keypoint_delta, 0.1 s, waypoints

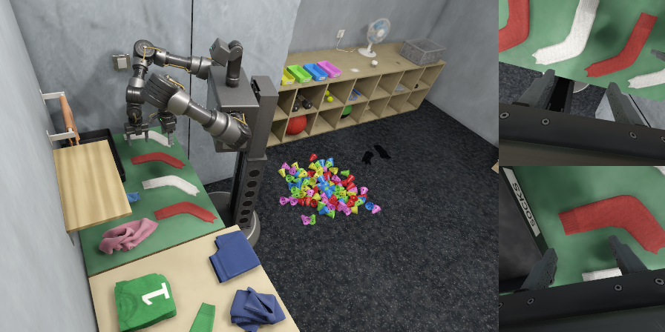R -425 1154 1295, 0 100 0, 88 0 48, 77. L -251 1008 1189, 0 100 0, -52 0 85, 77. Base. Camera 2058, 10 69 72, 99 -15 0

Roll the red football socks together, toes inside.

R498509502501499499494502493 L505525515495499491506500510 B500500500
